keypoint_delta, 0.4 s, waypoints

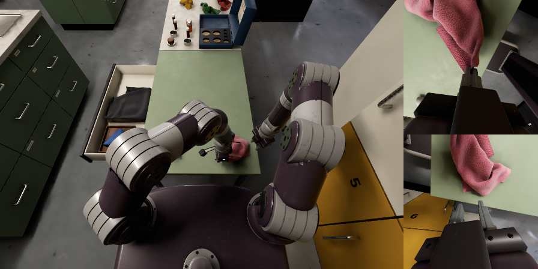R 270 802 404, -6 100 7, -43 -9 90, 35. L 86 826 339, 0 100 1, 14 1 -99, 5. Base. Head 0 60. Camera 1024, 0 87 50, 100 0 0

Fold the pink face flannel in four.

R500511485511500510484499491 L500500500500500505501500495 B500500500
